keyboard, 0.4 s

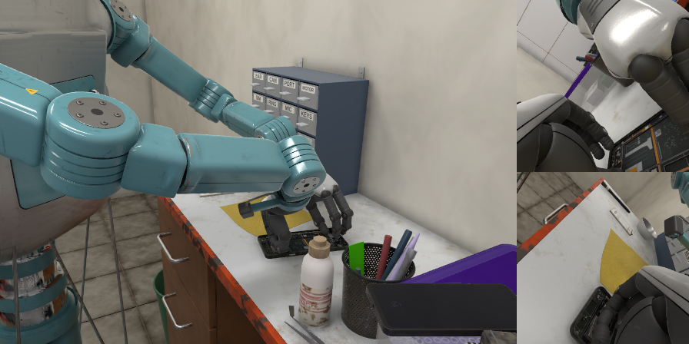R 43 395 651, 13 99 0, -26 3 97, 0, tips 17 40 106, 20 50 107, 6 44 68. L 144 373 689, 33 93 -19, -51 34 79, 22, tips 15 -28 124, 21 -65 125, 4 -65 125. Camera 398, 0 35 94, 100 -1 0

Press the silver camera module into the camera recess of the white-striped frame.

R> f9 thumb 1 7 -4 index 1 -5 -3 middle 0 0 -3 L> f1 z5 thumb 0 1 -1
